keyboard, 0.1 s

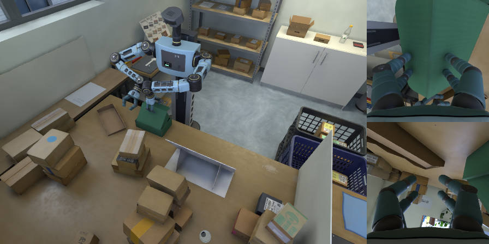R -393 1056 1174, -46 59 -67, 89 27 -37, 41, tips 18 -29 131, 19 28 131, -19 29 131, -19 -29 131. L -183 1016 1134, 11 97 23, -41 25 -88, 63, tips 19 40 131, 19 -40 131, -19 -40 131, -19 40 131. Base. Camera 1186, 2 72 70, 100 -3 0

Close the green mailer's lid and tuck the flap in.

R> d5 r2 s18 i3 q6 l1 L> x1
